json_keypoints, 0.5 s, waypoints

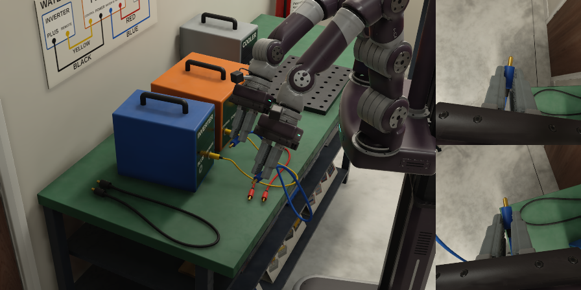R 420 329 1212, 24 55 -80, 91 -41 -1, 14. L 345 497 1230, 29 53 -80, 88 -47 1, 14. Base. Camera 283 1579 2019, 12 -82 -55, -99 -16 2
{"right": {"points": [391.0, 262.4, 1307.7, 403.9, 335.8, 1212.1, 435.3, 321.7, 1211.7]}, "left": {"points": [310.4, 433.8, 1326.2, 360.5, 489.0, 1230.6, 330.2, 505.3, 1230.3]}, "base": [0.0, 0.0, 0.000]}

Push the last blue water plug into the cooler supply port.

{"right": {"points": [391.0, 262.1, 1307.9, 410.5, 332.5, 1212.2, 428.7, 324.3, 1212.0]}, "left": {"points": [310.4, 433.4, 1326.4, 354.2, 492.0, 1230.7, 336.6, 501.5, 1230.5]}, "base": [0.1, -0.2, 0.001]}
